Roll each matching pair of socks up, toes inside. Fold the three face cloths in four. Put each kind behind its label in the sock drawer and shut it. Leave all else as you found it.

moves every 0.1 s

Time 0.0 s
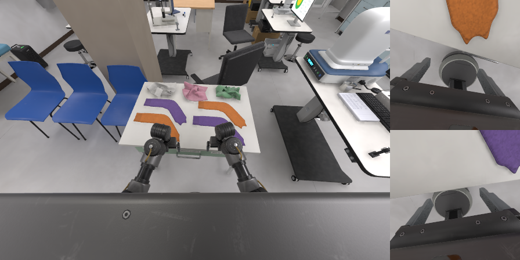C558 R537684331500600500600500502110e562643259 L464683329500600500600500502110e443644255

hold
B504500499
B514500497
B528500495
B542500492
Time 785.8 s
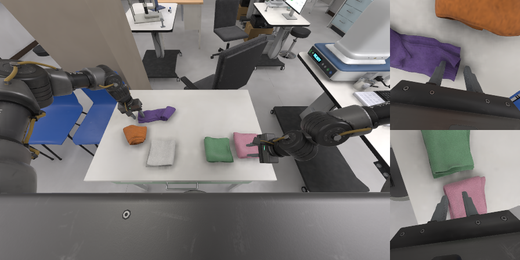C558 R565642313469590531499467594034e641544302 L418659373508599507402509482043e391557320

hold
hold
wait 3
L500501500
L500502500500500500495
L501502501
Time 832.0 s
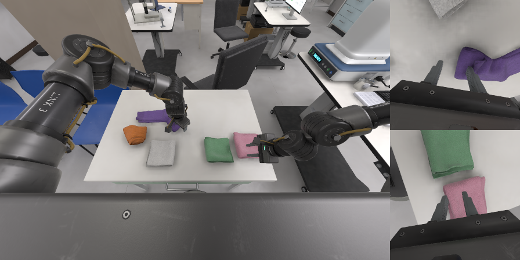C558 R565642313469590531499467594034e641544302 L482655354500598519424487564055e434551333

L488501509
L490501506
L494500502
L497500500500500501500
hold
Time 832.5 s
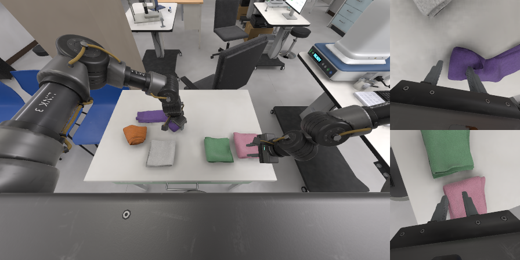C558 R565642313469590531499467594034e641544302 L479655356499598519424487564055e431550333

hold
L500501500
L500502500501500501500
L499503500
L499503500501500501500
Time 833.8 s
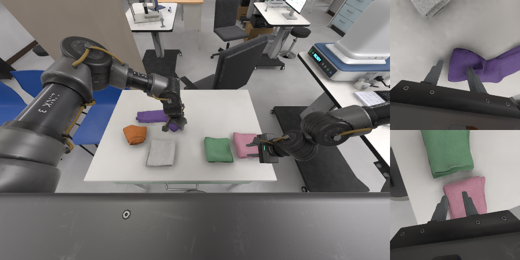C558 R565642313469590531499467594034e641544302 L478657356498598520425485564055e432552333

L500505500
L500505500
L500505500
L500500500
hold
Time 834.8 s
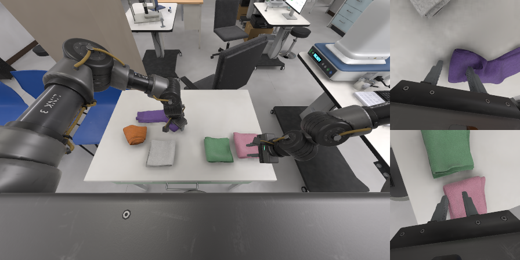C558 R565642313469590531499467594034e641544302 L478658356497598520425485564055e432552333

L499502500500499499497
L498502501500499499491
L497502502501500501500
L496501503501500502493
L496502503502500503500
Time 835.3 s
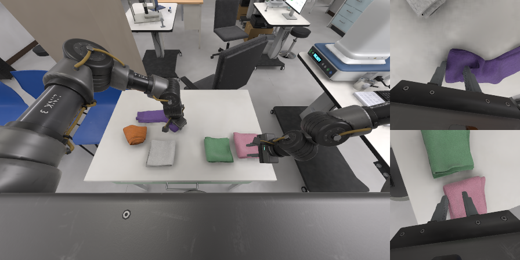C558 R565642313469590531499467594034e641544302 L477658357496598521424483563040e432553333

L496501503502500503493
L496502503503500504500
L496501504504500504494
L495502504504500504500
L496501503504500505493
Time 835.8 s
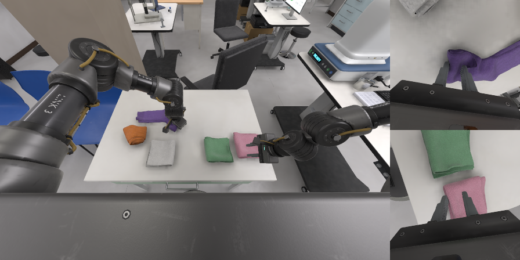C558 R565642313469590531499467594034e640544302 L476658358490596527426475562022e435552333

L495502504505500506500
L497501503505500505494
L496501504504500505500
L496501503503499504492
L496501503502500502492
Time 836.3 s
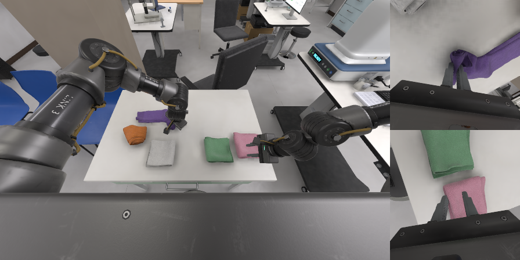C558 R565642313469590531499467594034e641544302 L474658360482593533428465560009e441553333

L498500502501500501495
L498501501500500500495
hold
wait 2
L499502501
hold
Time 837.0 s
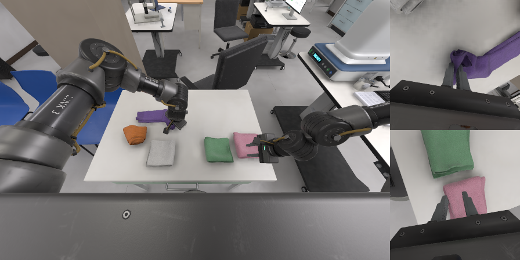C558 R565642313469590531499467594034e641544302 L474658360482593533428465560008e441553333

hold
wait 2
L500497500498500498500
L500494500496500495500
L500489500493499491500
L500486499491499489500
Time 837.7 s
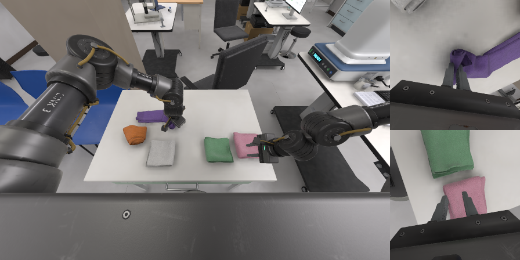C558 R565642313469590531499467594034e641544302 L474655360489596527425474561008e436551333

L500485500489499488500
L499486501489499488500
L498488502490498487500
L496490503490498487500
L494491504490497487500
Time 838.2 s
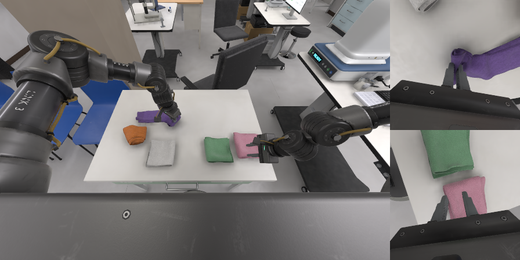C558 R565642313469590531499467594034e641544302 L473649361510599510421502562008e420548331

L493492505491497488500
L492494505491497487500
L492496505490497487500
L492497506490496487500
L491499506491496488500
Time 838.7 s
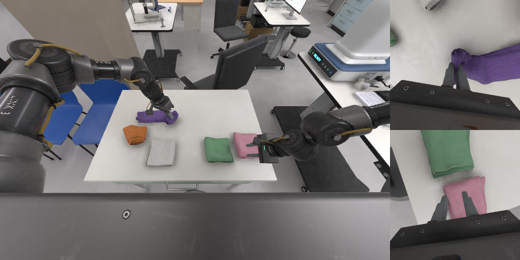C558 R565642313469590531499467594034e641544302 L469646363531595496421528554007e408551328

L490502506492496487500
L489503506492495487500
L489505507492495487500
L489506507492495487500
L490507506492495487500
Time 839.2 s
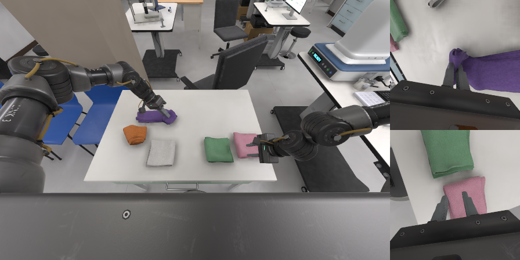C558 R565642313469590531499467594034e641544302 L464648367552585487426552543007e402558325

L490508505493495488500
L491510505493495488500
L491512504494495488500
L493511504495496490500
L494509503497497493500
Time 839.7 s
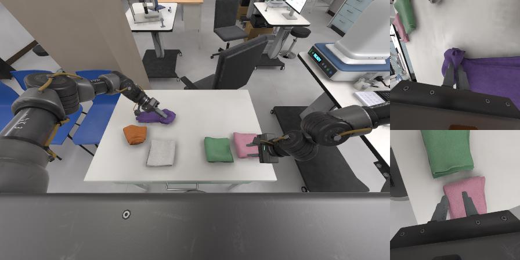C558 R565642313469590531499467594034e641544302 L459653369568572483435569532007e401568323

L498505501
L499502500499499499500
L500500500
hold
hold
hold
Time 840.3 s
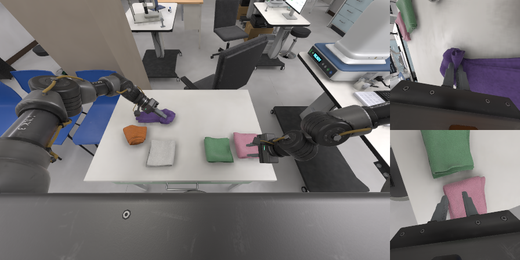C558 R565642313469590531499467594034e641544302 L459654369569570483436571530007e401570323

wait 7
L498500501
L497500502500499499500
L496501503499498499500
L495501502499498499500
L495501502499498499500
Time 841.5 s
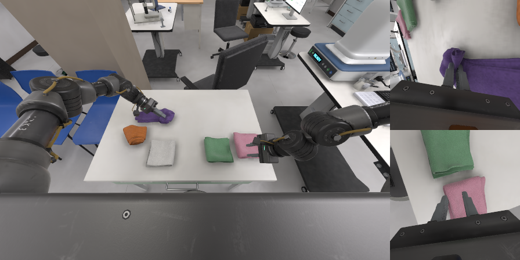C558 R565642313469590531499467594034e641544302 L457654370570569484436571528007e401571323

L495501502
L497500502
hold
hold
hold
L502498499500500500510
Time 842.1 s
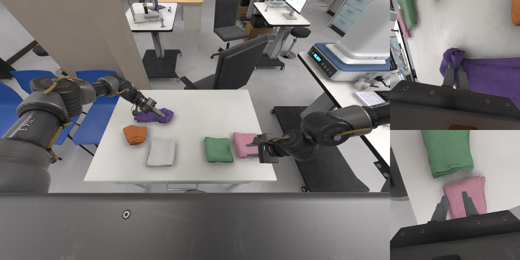C558 R565642313469590531499467594034e641544302 L456654371571569484436572527007e401571323

L504496498500500500522
L504493498
L503490498500500499514
L501488499
L498488500
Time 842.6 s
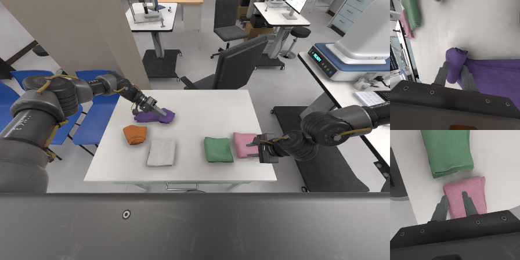C558 R565642313469590531499467594034e641544302 L458651370571568484437572528030e399569322

L495488501
L493488501
L491488502
L488488502500500500503
L487490502
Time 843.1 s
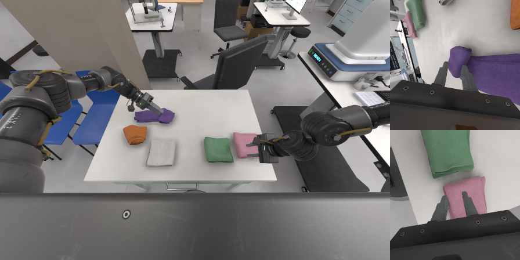C558 R565642313469590531499467594034e641544302 L454645371571568485437572528030e396565321

L489492502
L494495502
L498498501
hold
hold
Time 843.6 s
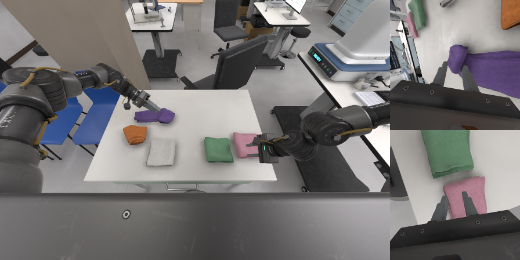C558 R565642313469590531499467594034e641544302 L451643371571568485437572528033e395563321

hold
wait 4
L501499500501499503500
L502498501503499507505
L503496501505499511500
L504495501506499514508
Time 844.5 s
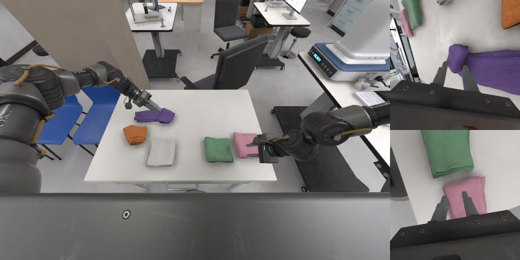C558 R565642313469590531499467594034e641544302 L452642372566574488431566529035e394560321

L505496501506499516500
L507497501506499516503
L508498501507499516500
L508499501507499516504
L508500501507499516500
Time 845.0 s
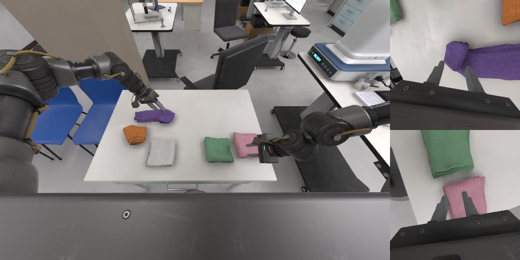C558 R565642313469590531499467594034e641544302 L455641372543590498415541533048e396552323

L509501500506499517500
L512502499506499517500
L515503497506499517505
L517505495506499516500
L518506493506499516500e537492511
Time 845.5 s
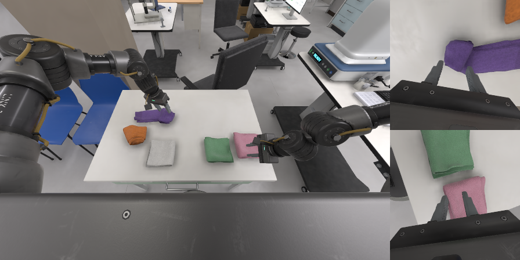C558 R565642313469590531499467594034e641544302 L460642372519598507407515535053e409548328

L518508492506499516500e544494511
L516509493506499516505
L511509496506499516500
L505513497506499514500
L500517499504499509500
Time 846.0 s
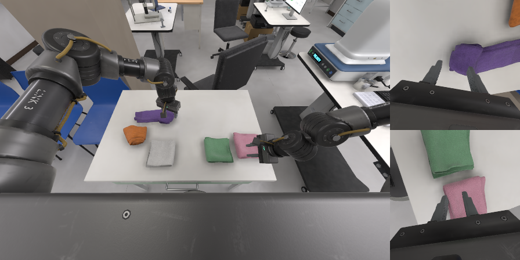C558 R565642313469590531499467594034e640545302 L468647369490598518407484533058e429547332

L496522500
L494520501
L495514502
L497507501
hold
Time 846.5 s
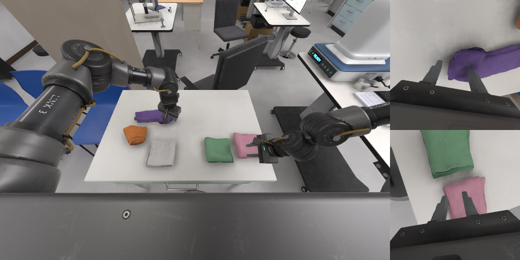C558 R565642313469590531499467594034e641544302 L466655369486597519407481532058e431553333

hold
hold
hold
L500501500
L500503500
L500505500
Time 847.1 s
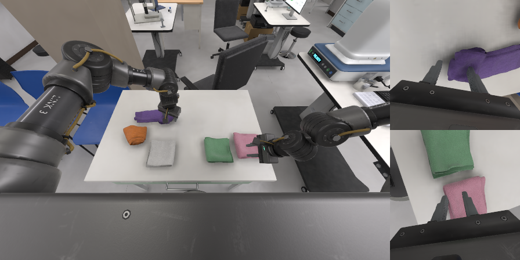C558 R565642313469590531499467594034e641544302 L466656369487597519407481532058e431554333

L500505500
L500505500
L500505499
L500506499
L500506500
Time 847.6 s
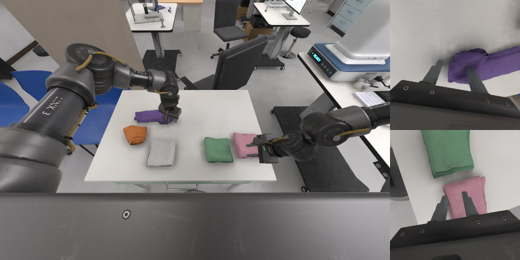C558 R565642313469590531499467594034e641545302 L466658369486597519407480532058e432555333

L500500500
hold
hold
hold
hold
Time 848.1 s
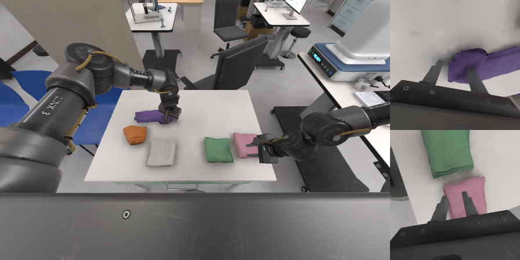C558 R565642313469590531499467594034e641544302 L466657369486597519407480532059e432555333

hold
hold
L499503500
L499503500499500499492
L497503501500500501500
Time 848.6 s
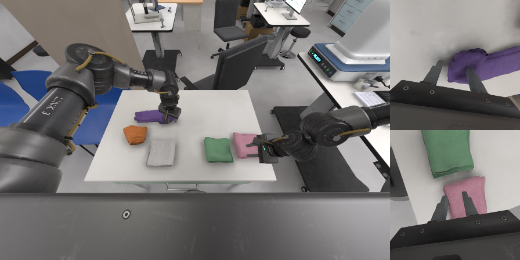C558 R565642313469590531499467594034e641545302 L466658370486597519407481532051e431555333

L496502501501500502487
L496502501501500503500
L497502501501500503492
L496502502501500505500
L496502501502500505494
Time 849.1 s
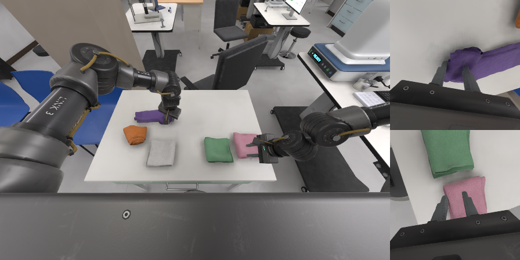C558 R565642313469590531499467594034e641545302 L464658370480596521409474531036e434555333

L496502501502500506500
L496502501502500506493
L495502502502500506500
L496502501502500506494
L496501501502500505500
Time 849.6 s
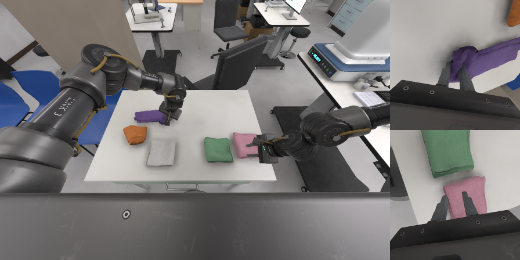C558 R565642313469590531499467594034e641544302 L462657371470592525412463530020e440556333

L497501501501500504495
L496501502501500503500
L496502502500500502491
L496501502500500501491
L497501501500500500494
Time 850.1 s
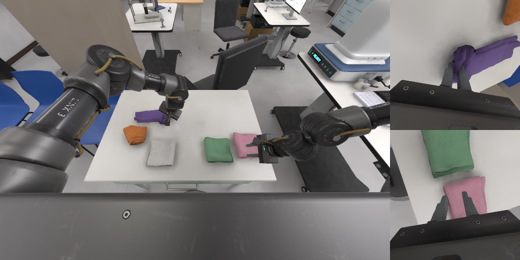C558 R565642313469590531499467594034e641544302 L461657371466590526414459530011e442556333

L497501501500500500494
L498502501500500500495
L499502501500500500495
L500502501500500500495
hold
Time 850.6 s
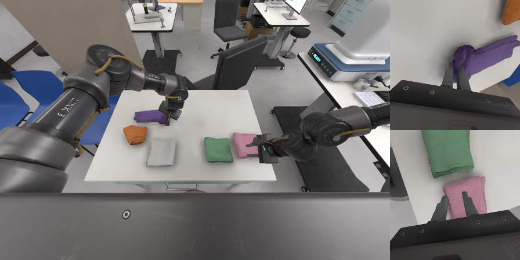C558 R565642313469590531499467594034e641544302 L461657371466590526414459530009e442556333

L499502501
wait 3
L499498500499500497500
L499495500498499493500
L499491501496499489500
L498488501495499486500
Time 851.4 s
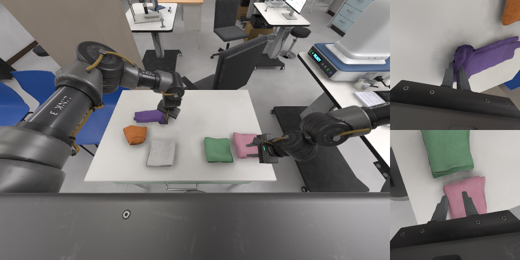C558 R565642313469590531499467594034e641544302 L460655371472593524411466530009e436554333

L498486501495498485500
L497487501495498484500
L496488501495497484500
L495489501496497484500
L493490502496496485500
